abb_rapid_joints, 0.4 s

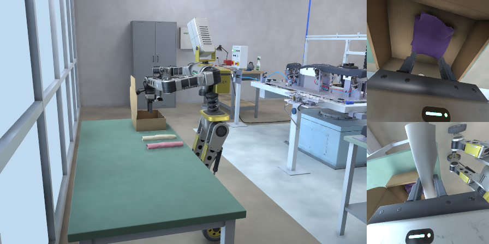R joints 72 65 -69 129 -89 87 -31, 346 -201 158, 3 21 -98, -100 -4 -4, 29. L joints 80 13 -87 89 80 -91 79, 427 -8 105, 0 0 -100, 4 -100 0, 56. Torso joints 459. Base. Camera 686 2169 580, -22 -94 -25, -98 22 2
T_ROB_R: MoveAbsJ [71.5,65.3,-69.2,128.5,-89.3,86.6,-30.8], vmax, fine, tool0;
T_ROB_R: g_MoveTo 29.1;
T_ROB_L: MoveAbsJ [80.0,12.6,-86.9,89.5,80.3,-90.8,78.7], vmax, fine, tool0;
T_ROB_L: g_MoveTo 55.9;
Set_torso [459.1];
Set_base [0.0,0.0,0.0];

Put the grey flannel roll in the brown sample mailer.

T_ROB_R: MoveAbsJ [75.1,52.3,-71.5,123.6,-96.5,91.3,-23.2], vmax, fine, tool0;
T_ROB_R: g_MoveTo 22.6;
T_ROB_L: MoveAbsJ [82.1,23.2,-86.2,98.0,83.0,-91.8,76.6], vmax, fine, tool0;
Set_torso [457.7];
Set_base [0.1,0.0,0.0];
